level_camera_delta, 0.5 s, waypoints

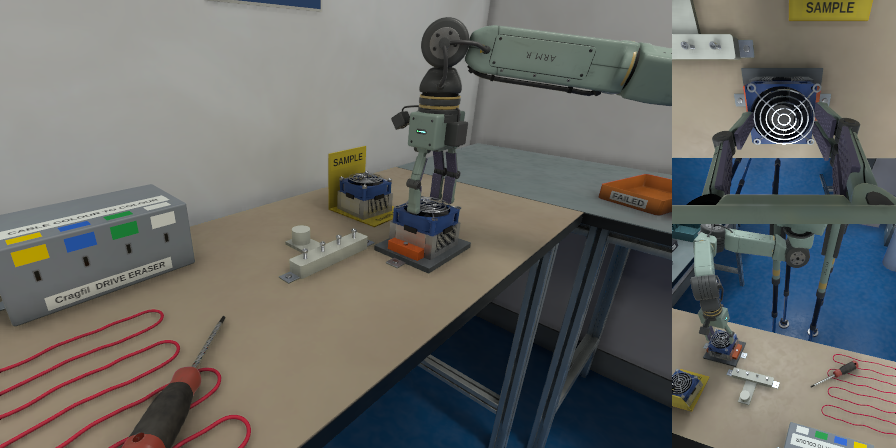R 164 230 649, 0 100 0, 72 0 70, 75. Base. Camera 1128, 0 40 92, 100 -1 0

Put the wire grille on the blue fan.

R499498499500500500495 B500500500
